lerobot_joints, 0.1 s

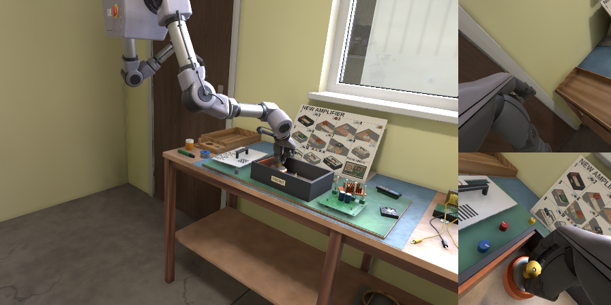R joints 2 23 80 47 -54 -41, 460 -385 76, -2 1 -100, 88 47 -1, 24, tips 14 27 124, 22 66 126, 5 66 125, -11 40 62, -27 38 56. L joints 3 19 133 16 -97 13, 440 320 353, 0 0 -100, -100 0 0, 96, tips 15 12 123, 26 -105 124, 5 -106 125, -16 -106 122, -40 -102 103. Torso joints 656. Base. Camera -432 -1283 536, 55 77 -32, 83 -56 7
{"right_j1.pos": 2.4, "right_j2.pos": 23.1, "right_j3.pos": 79.9, "right_j4.pos": 46.9, "right_j5.pos": -53.9, "right_j6.pos": -40.8, "right_grip.pos": 25, "right_thumb_x.pos": 13.8, "right_thumb_y.pos": 26.7, "right_thumb_z.pos": 124.1, "right_index_x.pos": 22.2, "right_index_y.pos": 66.3, "right_index_z.pos": 125.5, "right_middle_x.pos": 5.0, "right_middle_y.pos": 65.8, "right_middle_z.pos": 124.8, "right_ring_x.pos": -11.4, "right_ring_y.pos": 40.1, "right_ring_z.pos": 62.0, "right_little_x.pos": -27.1, "right_little_y.pos": 37.6, "right_little_z.pos": 56.0, "left_j1.pos": 2.8, "left_j2.pos": 18.8, "left_j3.pos": 132.6, "left_j4.pos": 15.6, "left_j5.pos": -96.8, "left_j6.pos": 12.8, "left_grip.pos": 100, "left_thumb_x.pos": 15.0, "left_thumb_y.pos": 12.0, "left_thumb_z.pos": 123.1, "left_index_x.pos": 25.9, "left_index_y.pos": -105.5, "left_index_z.pos": 124.4, "left_middle_x.pos": 5.0, "left_middle_y.pos": -106.2, "left_middle_z.pos": 125.3, "left_ring_x.pos": -16.1, "left_ring_y.pos": -106.3, "left_ring_z.pos": 121.7, "left_little_x.pos": -39.7, "left_little_y.pos": -102.0, "left_little_z.pos": 103.2, "t1.pos": 655.6, "forward.pos": 0.0, "left.pos": 0.0, "turn_left.pos": 0.0}

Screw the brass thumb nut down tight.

{"right_j1.pos": -2.2, "right_j2.pos": 16.3, "right_j3.pos": 83.9, "right_j4.pos": 18.0, "right_j5.pos": -45.3, "right_j6.pos": -1.9, "right_grip.pos": 10, "right_thumb_x.pos": 16.0, "right_thumb_y.pos": 42.4, "right_thumb_z.pos": 120.1, "right_index_x.pos": 21.2, "right_index_y.pos": 55.5, "right_index_z.pos": 123.2, "right_middle_x.pos": 5.0, "right_middle_y.pos": 58.9, "right_middle_z.pos": 122.7, "right_ring_x.pos": -11.4, "right_ring_y.pos": 40.1, "right_ring_z.pos": 59.0, "right_little_x.pos": -27.1, "right_little_y.pos": 37.5, "right_little_z.pos": 54.5, "left_j1.pos": 2.8, "left_j2.pos": 18.8, "left_j3.pos": 132.5, "left_j4.pos": 15.5, "left_j5.pos": -96.7, "left_j6.pos": 12.7, "left_grip.pos": 100, "left_thumb_x.pos": 15.0, "left_thumb_y.pos": 12.0, "left_thumb_z.pos": 123.1, "left_index_x.pos": 25.9, "left_index_y.pos": -105.4, "left_index_z.pos": 124.4, "left_middle_x.pos": 5.0, "left_middle_y.pos": -106.2, "left_middle_z.pos": 125.3, "left_ring_x.pos": -16.1, "left_ring_y.pos": -106.3, "left_ring_z.pos": 121.7, "left_little_x.pos": -39.7, "left_little_y.pos": -102.0, "left_little_z.pos": 103.2, "t1.pos": 655.6, "forward.pos": 0.1, "left.pos": -0.2, "turn_left.pos": 0.0}
